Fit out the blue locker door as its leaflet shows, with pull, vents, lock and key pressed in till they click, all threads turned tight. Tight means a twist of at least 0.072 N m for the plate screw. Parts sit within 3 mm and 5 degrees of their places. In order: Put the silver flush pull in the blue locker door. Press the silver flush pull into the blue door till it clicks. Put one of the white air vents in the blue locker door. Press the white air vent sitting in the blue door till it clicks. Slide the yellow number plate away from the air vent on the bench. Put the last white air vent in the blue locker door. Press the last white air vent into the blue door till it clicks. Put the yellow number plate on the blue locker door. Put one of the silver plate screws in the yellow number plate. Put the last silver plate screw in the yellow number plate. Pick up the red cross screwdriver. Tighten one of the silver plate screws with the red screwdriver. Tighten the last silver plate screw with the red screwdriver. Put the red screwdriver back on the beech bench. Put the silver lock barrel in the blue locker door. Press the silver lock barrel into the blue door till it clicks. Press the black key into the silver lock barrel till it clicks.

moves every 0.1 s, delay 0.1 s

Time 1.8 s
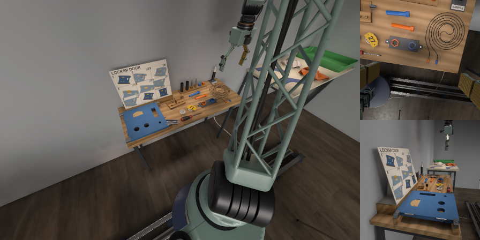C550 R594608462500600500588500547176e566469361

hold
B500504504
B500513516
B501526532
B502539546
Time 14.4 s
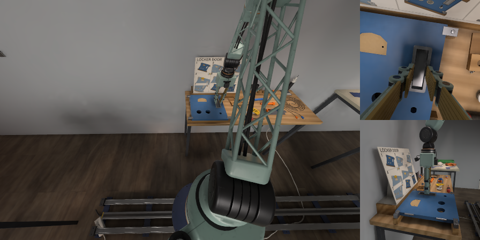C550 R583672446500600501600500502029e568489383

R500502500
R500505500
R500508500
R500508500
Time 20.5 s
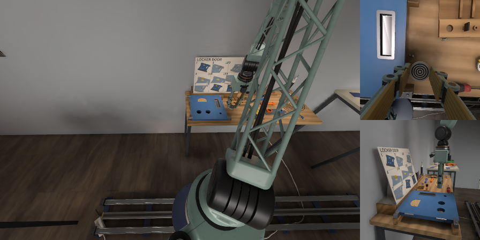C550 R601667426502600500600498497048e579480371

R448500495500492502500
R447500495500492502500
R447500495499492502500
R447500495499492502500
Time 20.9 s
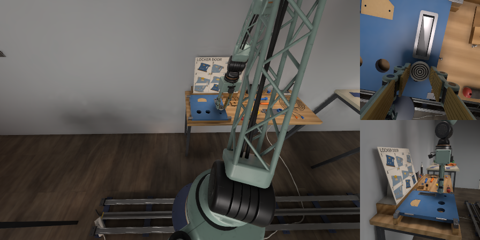C550 R575667424502600500599498511048e565477371

R447499495499492502500
R447499496500492502500
R448500496500492502500
R450501495499492502500
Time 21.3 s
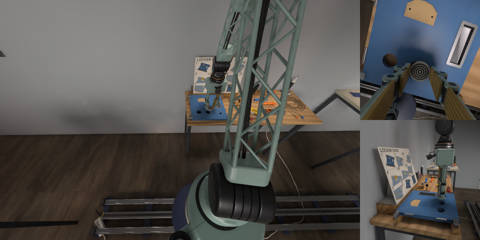C550 R553667422502600501597498523048e549475371

R454501496499493502500
R466507497499495502500
R480513498
R492511500500499502500
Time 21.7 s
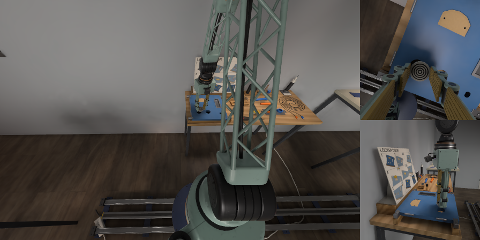C550 R541669421502600500596498529048e539476373

R498504500
hold
hold
R500504500
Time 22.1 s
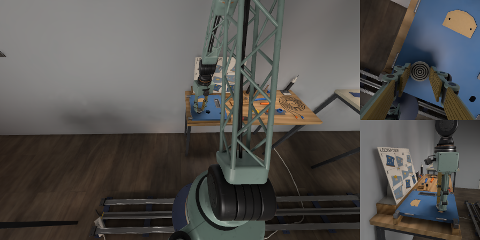C550 R540670421500600500596500529048e540477374

R500507500
R500507500
R500506500
R500506500
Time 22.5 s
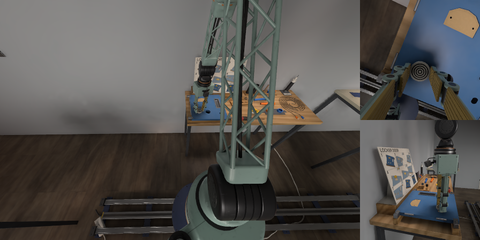C550 R540673421500600500596500529048e540479376

R500506500
R500503500
hold
hold
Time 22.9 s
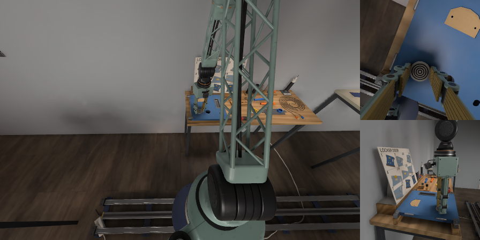C550 R540675421500600500596500529048e540480377

hold
R500500500499500500510
hold
hold
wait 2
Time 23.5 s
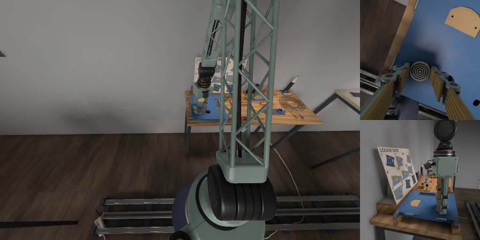C550 R540675421500600499596500529058e540480378

hold
R500496500
R500490500
R500490500
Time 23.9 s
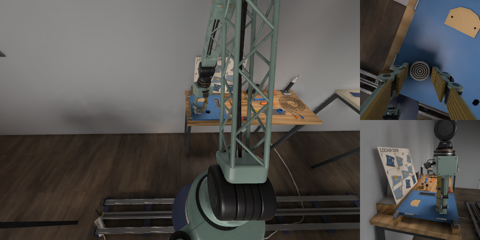C550 R540672421500600499596500529058e540479376

hold
R500502500500500500500
R500501500501500500474
R500500500
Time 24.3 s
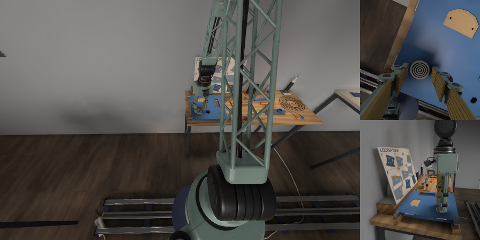C550 R540672421500600500596500529058e540478375

hold
hold
hold
hold
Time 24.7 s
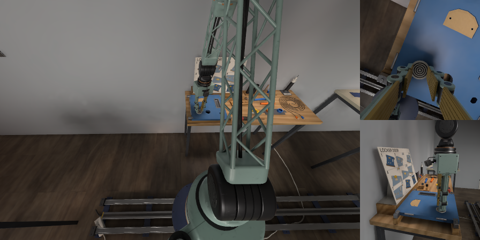C550 R540672421500600500596500529032e540478375

R500501500
R500503500
R500505500
R500507500
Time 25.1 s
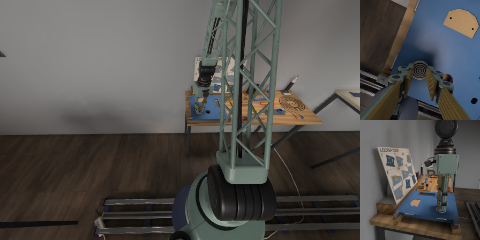C550 R540673421500600500596500529032e540479376

R500508500
R500509500
R500511500
hold
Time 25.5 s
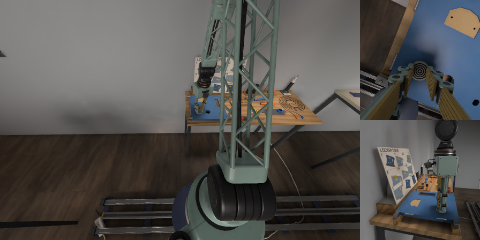C550 R540674421500600500596500529032e540480378

R500511499
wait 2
R500503500499500500509
R502496500500500500540
R509490500500502500540
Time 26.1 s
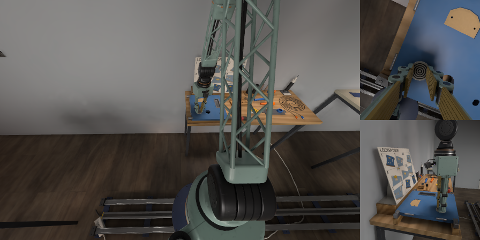C551 R540673421500600500596500529034e540479376

R518488500500505500540
R533493503500510501540
R544498504500513500535
R551499504500514500500
